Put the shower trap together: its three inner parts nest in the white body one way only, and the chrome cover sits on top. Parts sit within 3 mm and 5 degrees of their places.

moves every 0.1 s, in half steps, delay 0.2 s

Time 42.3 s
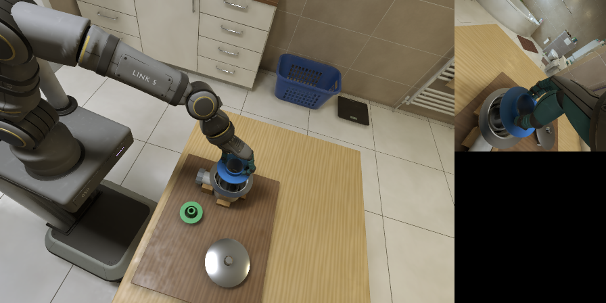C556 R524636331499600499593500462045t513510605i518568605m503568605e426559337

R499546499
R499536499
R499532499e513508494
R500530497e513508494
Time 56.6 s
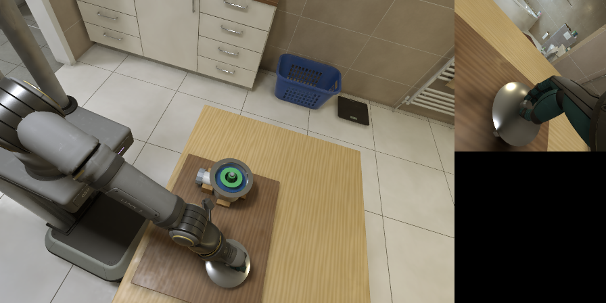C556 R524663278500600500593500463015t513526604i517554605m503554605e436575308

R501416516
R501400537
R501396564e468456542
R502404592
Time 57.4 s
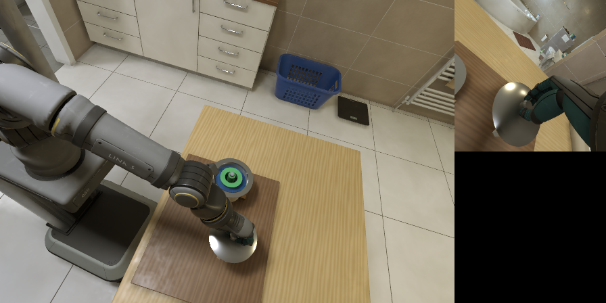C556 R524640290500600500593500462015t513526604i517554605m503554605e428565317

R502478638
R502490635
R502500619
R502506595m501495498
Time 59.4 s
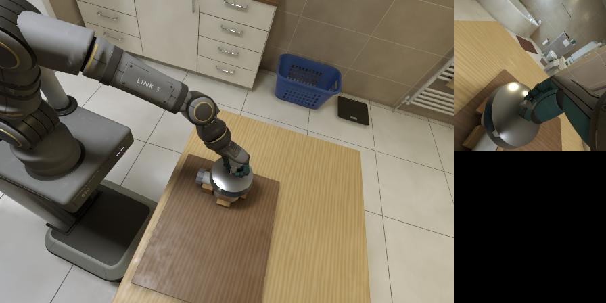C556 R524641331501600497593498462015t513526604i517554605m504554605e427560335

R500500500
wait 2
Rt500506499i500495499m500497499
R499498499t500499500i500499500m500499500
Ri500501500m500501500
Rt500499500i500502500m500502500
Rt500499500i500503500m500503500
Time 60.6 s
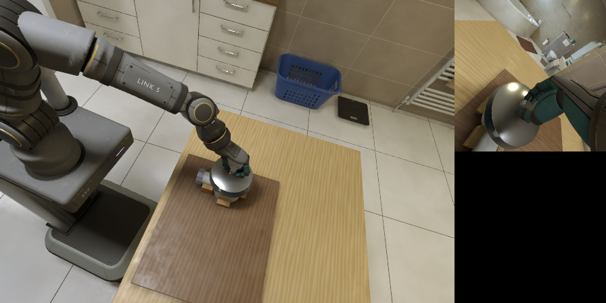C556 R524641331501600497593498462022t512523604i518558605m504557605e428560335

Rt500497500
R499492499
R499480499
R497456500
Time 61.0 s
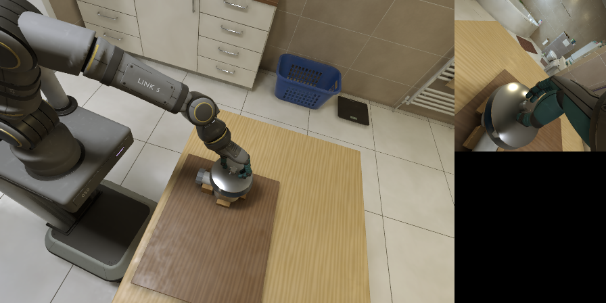C556 R524641331501600497593498462035t512516604i518563605m504564605e428560335

R494428500
R484408503
R471398510
R460408515
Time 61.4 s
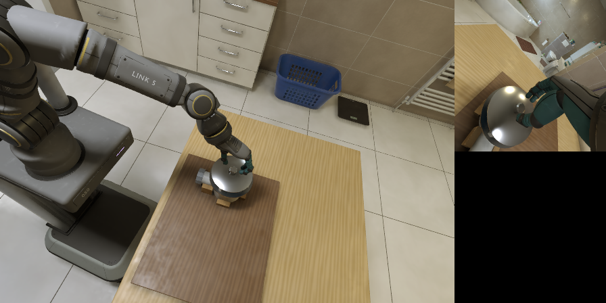C556 R524634331501600497593498462035t512516604i518563605m504564605e425559335

R457432517
R464458514
hold
R491492502
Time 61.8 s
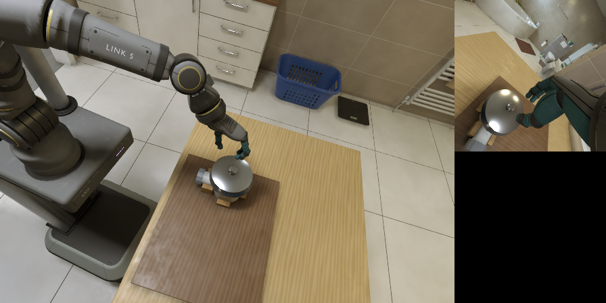C556 R518620333502600497593497463035t512516604i518563605m504564605e416556338

hold
hold
hold
hold
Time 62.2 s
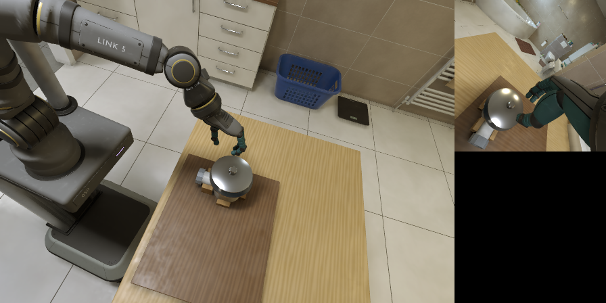C556 R516619334501600497593498462035t512516604i518563605m504564605e413555339

hold
hold
hold
hold
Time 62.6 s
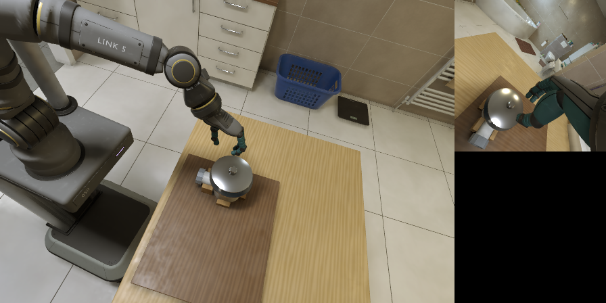C556 R516619334501600497593498462035t512516604i518563605m504564605e413556339

hold
hold
hold
hold
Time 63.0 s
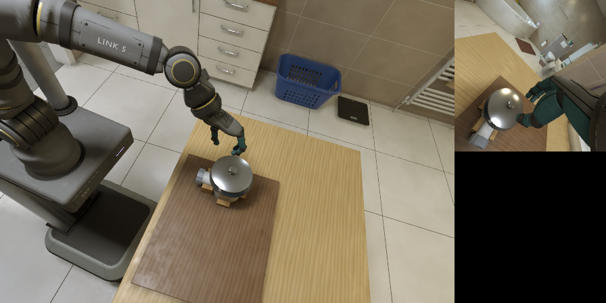C556 R516619334501600497593498462035t512516604i518563605m504564605e413556339

done
